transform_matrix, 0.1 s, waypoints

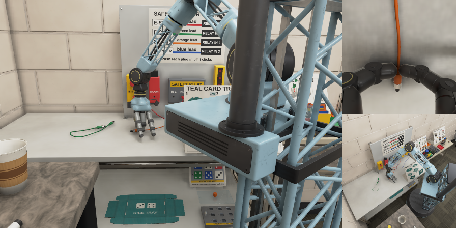R 696 28 6, -9 7 -99, -97 22 10, 2, tips 0 -15 158, 30 125 157, 0 10 161, -30 125 157. Camera -358 591 474, 77 -56 -30, -58 -81 1
matrix: -0.230 -0.969 -0.088 0.696 -0.972 0.224 0.070 0.028 -0.048 0.102 -0.994 0.006; gripper: 0.002; thumb: 0.000 -0.015 0.158; index: 0.030 0.125 0.157; middle: 0.000 0.010 0.161; ring: -0.030 0.125 0.157

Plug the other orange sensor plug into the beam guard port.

matrix: -0.230 -0.969 -0.091 0.696 -0.972 0.224 0.068 0.028 -0.045 0.104 -0.994 0.006; gripper: 0.000; thumb: 0.000 -0.012 0.157; index: 0.030 0.121 0.160; middle: 0.000 0.004 0.157; ring: -0.030 0.120 0.161
